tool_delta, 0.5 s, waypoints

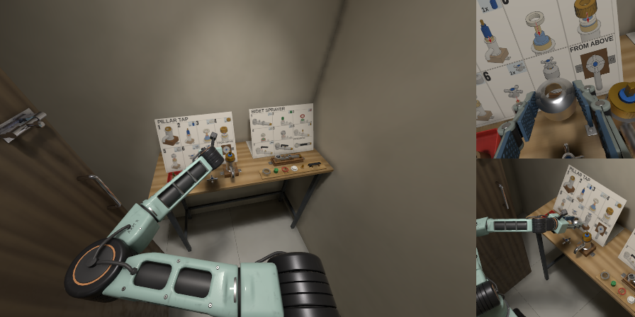R -138 519 622, -17 58 79, 98 0 21, 55. Base. Camera 673, 0 67 75, 100 0 0

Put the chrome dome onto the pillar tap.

R524593464500500500490 B500500500
